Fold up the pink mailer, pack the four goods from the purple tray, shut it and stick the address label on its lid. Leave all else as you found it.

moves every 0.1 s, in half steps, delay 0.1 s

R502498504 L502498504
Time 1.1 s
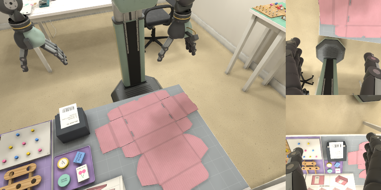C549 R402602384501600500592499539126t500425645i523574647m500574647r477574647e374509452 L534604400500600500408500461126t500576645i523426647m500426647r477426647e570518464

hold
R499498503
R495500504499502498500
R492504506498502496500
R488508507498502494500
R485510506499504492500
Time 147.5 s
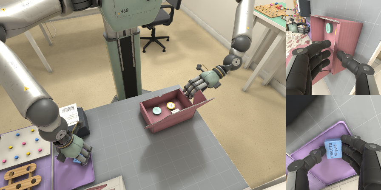C549 R434664312500600500598500481030t500476644i523523646m500524647r477524647e389556360 L554648379423553465548585522011t500516645i523486647m500487647r477487647e621572474

R500454500e503476501
R503434501 Le499498494
R502438504
R501468502
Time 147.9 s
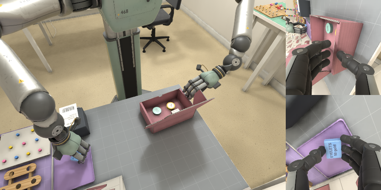C549 R434653312500600499598500481030t500476645i523523646m500523647r477523647e387550362 L554647379423553465548585522011t500516645i523486647m500487647r477487647e621572473

hold
hold
hold
R502458506500498500500
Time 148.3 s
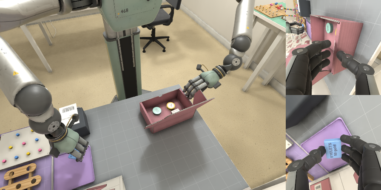C549 R434651312500600500598500481030t500476645i523523646m500523647r477523647e387550362 L554648379423553465548585522011t500516645i523486647m500487647r477487647e621572473

R511424511500496500500
R534432524498488501500
R557466541498478501500
R578486551498472501500
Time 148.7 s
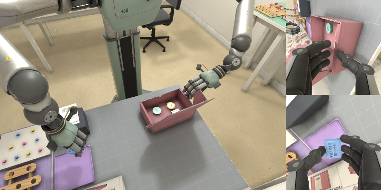C549 R440639317500600499600500490030t500476645i523523646m500523647r477523647e387545362 L553648380423553465548585522011t500516645i523486647m500487647r477487647e621572473

R587496556497470499500
R588500558497468499500
R587502561499466498500e553488477
R584500560499468498500
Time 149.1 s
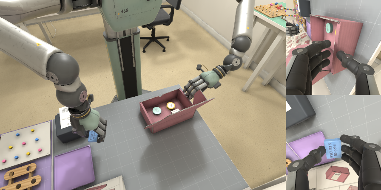C549 R459640329500600497599500514030t500476645i523523646m500523647r477523647e395544358 L554648379423553465548585522011t500516645i523486647m500487647r477487647e621572473

R585498557497468499500
R589500556497470499500
R590500553498476501500
R592500548497484503500e597492478
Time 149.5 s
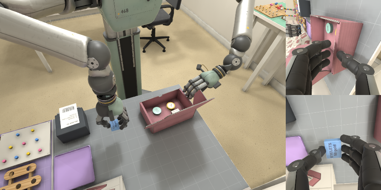C549 R476640339501600495594500533030t500476645i523523646m500523647r477523647e410542353 L554648379423553465548585522011t500516645i523486647m500487647r477487647e621572473

R592500543495490504500e606492483
R598500541495494504500e619480493
R598500536495498504500e628474504
R597498533496500506500e624484510
